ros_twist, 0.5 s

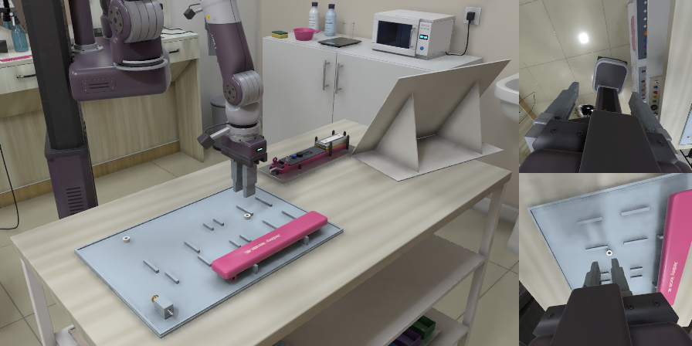R 218 -511 80, 0 2 -100, 39 -92 -2, 23. L 333 107 236, 0 0 -100, 0 -100 0, 94. Base. Camera -70 -1414 572, 30 85 -43, 94 -34 0

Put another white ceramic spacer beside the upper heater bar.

right_twist: {linear: {x: -0.003, y: -0.012, z: -0.044}, angular: {x: -0.01, y: -0.01, z: 0.00}}
right_gripper: {position: 0.023}
left_twist: {linear: {x: 0.000, y: 0.001, z: 0.000}, angular: {x: 0.00, y: 0.00, z: 0.00}}
left_gripper: {position: 0.094}
cmd_vel: {linear: {x: 0.000, y: 0.000}, angular: {z: 0.000}}
